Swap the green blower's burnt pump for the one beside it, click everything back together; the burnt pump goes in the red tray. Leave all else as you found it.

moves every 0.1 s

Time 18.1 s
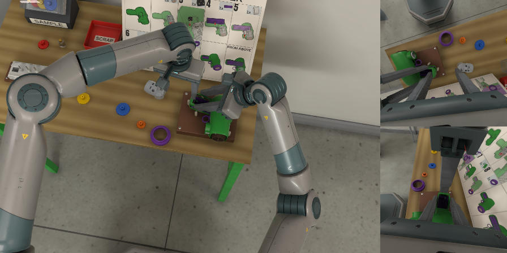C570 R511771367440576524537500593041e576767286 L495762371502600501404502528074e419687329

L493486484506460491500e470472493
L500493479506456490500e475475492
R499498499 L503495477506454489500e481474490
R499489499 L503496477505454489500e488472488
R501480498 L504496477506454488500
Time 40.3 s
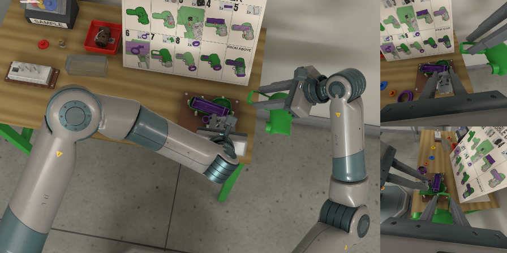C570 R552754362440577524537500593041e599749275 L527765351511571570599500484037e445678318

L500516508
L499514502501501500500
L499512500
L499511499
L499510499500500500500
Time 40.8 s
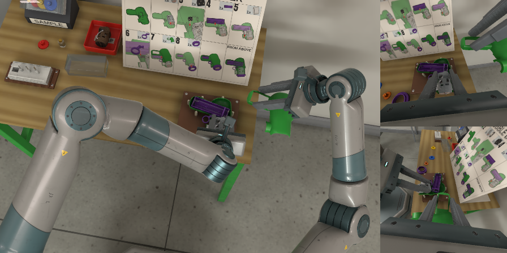C570 R552754362440577524537500593041e599749275 L527771352511570570599500484037e446683319

L499508500
hold
hold
L499500499
hold
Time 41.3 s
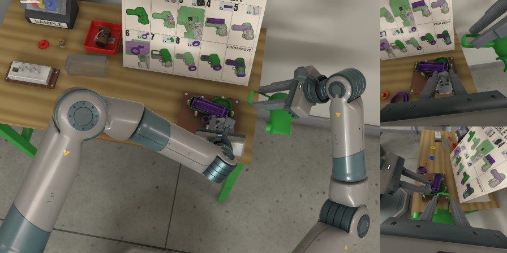C570 R552754362440577524537500593041e599749275 L527773352511570570599500484037e446684320

hold
hold
L499500499500500500513
hold
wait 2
L499497498
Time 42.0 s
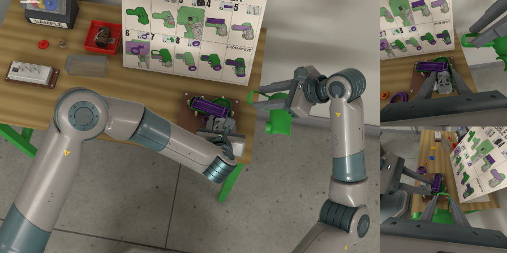C570 R552754362440577524537500593041e599749275 L527773352511571570599500484050e446684320

L498489492
R498499499 L496481483
R490502500 L493479467e501481491
R481506502 L490482454e504480489
R474510503 L489488448e507483489
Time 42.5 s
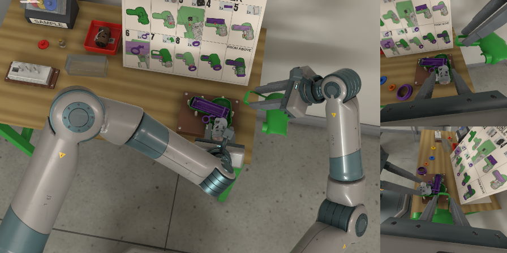C570 R548755362440577524537500593041e598750276 L525767341512570570599500484050e446679317

R474510504 L490493453500500500500e508488491
R481507502 L493496469
R489503501 L496499484
L497499494
hold
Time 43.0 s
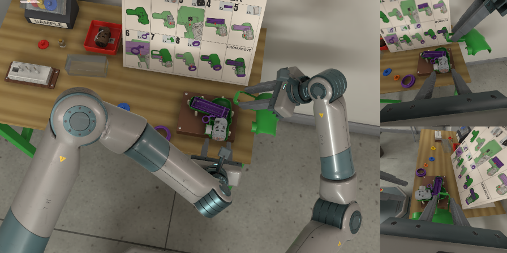C570 R542758363440577524537500593041e596752277 L523766331512570570599500484050e449675314

L499499499
hold
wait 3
R485500501
R469501503
R448504505
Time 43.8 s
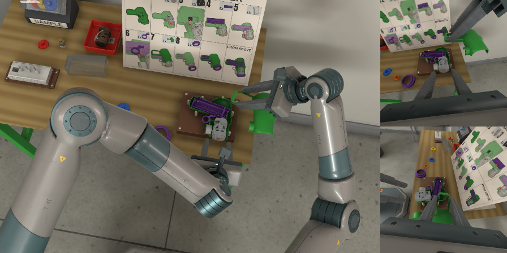C570 R541758363440576524537500593041e594753278 L523766331512571570599500484050e449675314

R437505506
R430508507
R433511507
R450520505
R470528502500501500500e482521504
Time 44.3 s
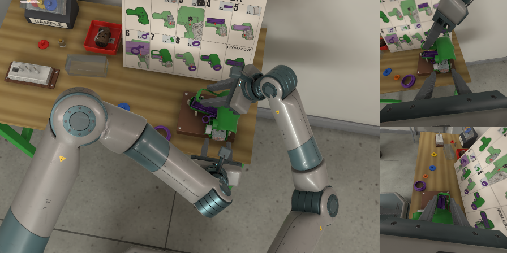C570 R513762367441577524537500593041e583756286 L523766331512571570599500484050e449675314

R487529500
R494524499
R498517499500500500500
R499510499
R499505499
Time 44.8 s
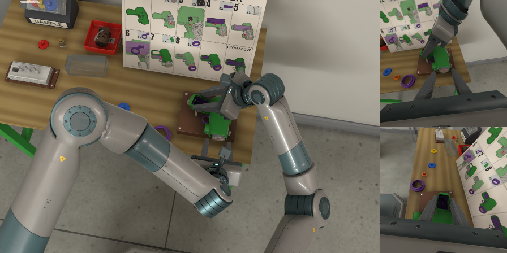C570 R510772367440577524538501593041e581763285 L523766331512571570599500484050e449675314

hold
R499500499
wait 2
L500498510501500500464
L502496521503500499500
L503495533505500499500
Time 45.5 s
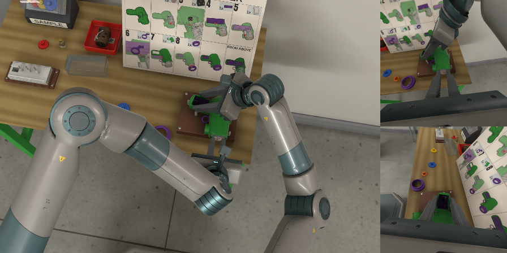C570 R510773367440577524538501593041e581763284 L524766334512570571599500484014e448676315

L503495538506501499500
L503497539506501499500e495506505
L503501535
L503505527503500499500
L502508520
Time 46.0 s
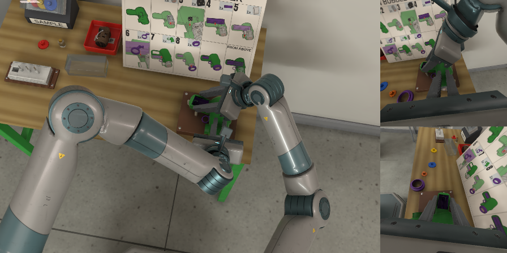C570 R510773367440577524538501593041e581763285 L525766349513565575599500483014e446678317

R499501499 L501510512
L500510506
R498502500 L500510503
R498503500 L500513501
L499514501
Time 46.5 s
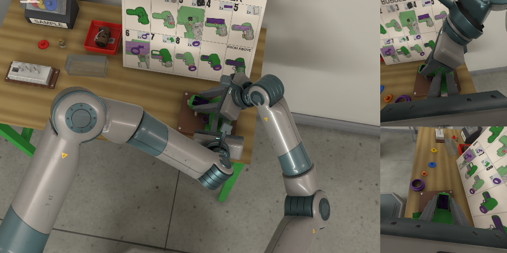C570 R510773367440577524538500593041e581764284 L526768353513563577599500483014e447681318

hold
L498513499497500501500
L498513499
hold
hold
L497505494
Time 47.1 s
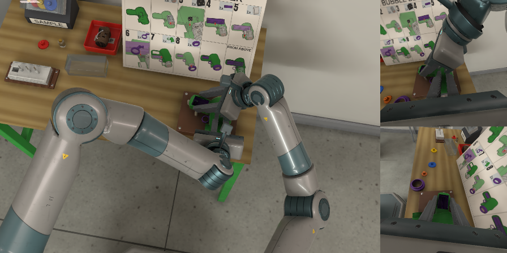C570 R510773367440577524538501593041e581764284 L526768353513562577599500483014e447682318

L496497489497501502500
R499501499 L492489479498504505500e497483494
R499500499 L488483472500509509500e496475490
L483481473502517517500e493469488
R499499498 L479487478504525526500e491470488
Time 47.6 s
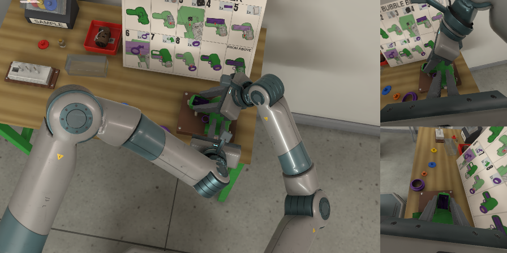C570 R510773367440577524538501593041e581764284 L523764346514564576596509474014e445675316

L477493486506530532500e489471489
L476496490506532534500e489472488
R499497499 L475497492507533534500e488473488
R499496499 L475497492506533534500e488473487
L475498492507533534500e489473486
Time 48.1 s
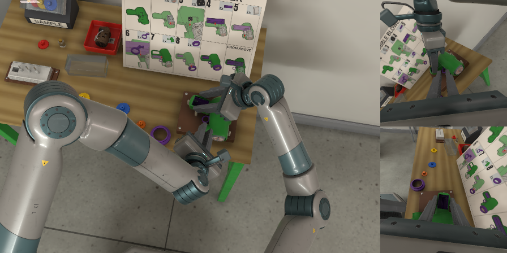C570 R510773367440577524538501593041e581763284 L514762341518564574561552440014e441662310

L476498493507533534500e490474484
L476499493507533533500e491476484
R499498499 L476500495507533533500e492477483
L476502496507533533500e493481486
L476504498508533533500e488490496
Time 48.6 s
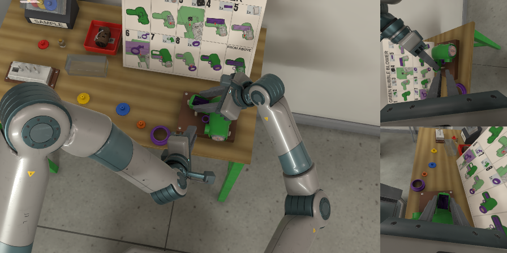C570 R510772367440577524538501593041e581763284 L505762339522566572505573432014e437651303

L476506500509533533500e486496502
L477508502509534533500e480504511
L477510504510534533500e474512519
L478512504510534532500e467520527
L477514506510534531500e464525529
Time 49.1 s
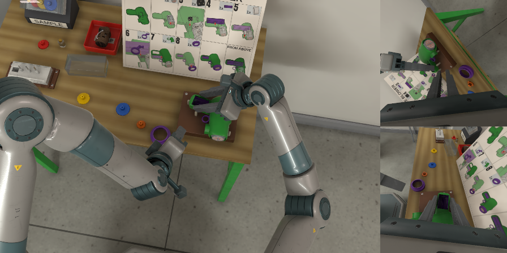C570 R510772367440577524538501593041e581763284 L496765340525567570441568456014e428653307

L477515507511535531500e462526528
L477515507511535531500e462526526
L478515507511535531500e462527524
L478514507511534531500e462526521
L478514507511534531500e463525518
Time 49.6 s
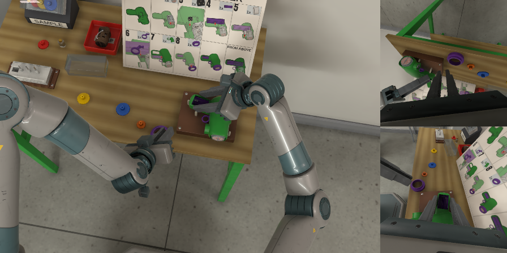C570 R510772367440577524538500593041e581763284 L486772344529569566405531509014e413663318

L480513506510531528500e466524515
L483511504508526523500e471521512
L490507502505516515500e481515509
Le491508505
hold
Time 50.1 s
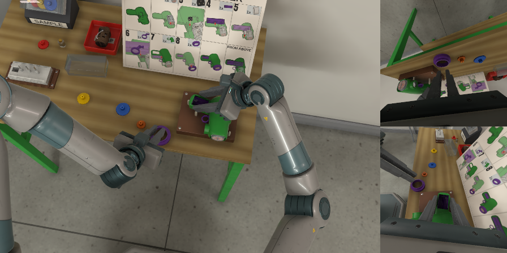C570 R510772367440577524538501593041e581763284 L480776346530571564409500542014e402670322

hold
L499499499500500500500
hold
hold
hold
L499499499500500500540
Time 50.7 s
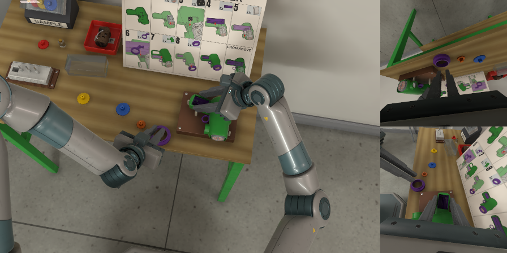C570 R510772367440577524538501593041e581763284 L480776346530571564409500542014e402670322

L500499499500500500540
L499499499500500500540
L500499499500500500521
hold
hold
L500500500
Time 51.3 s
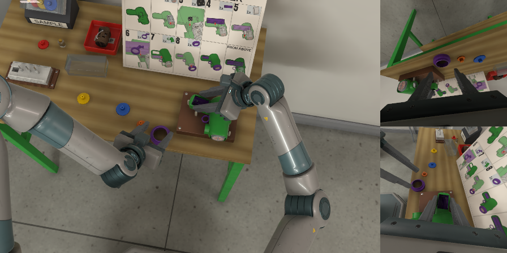C570 R510772367440577524538501593041e581763284 L480776346529571564409500542068e402670322

R499500499 L500505501e495516508
R499501499 L501512503501500499500e491529514
R499503500 L502517504e488540518
R499503500 L502519504e488543518
L502517503e489539515
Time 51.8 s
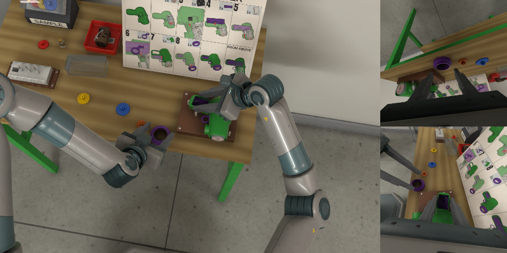C570 R510773367440577524538501593041e581764284 L481781347530571564409500542068e399680327

L501515501e491533512
L500510500
hold
hold
hold
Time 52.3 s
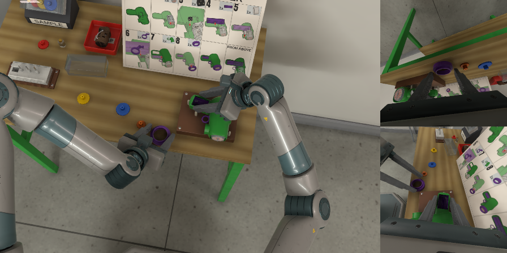C570 R510773367440577524538501593041e581763284 L481785347530571564409500542068e397688330

R499501499 L499500499500500500460
L499500499500500500460
L499500499500500500460
L499499499500500500490
L500497499500500500490
L501487498499497497490
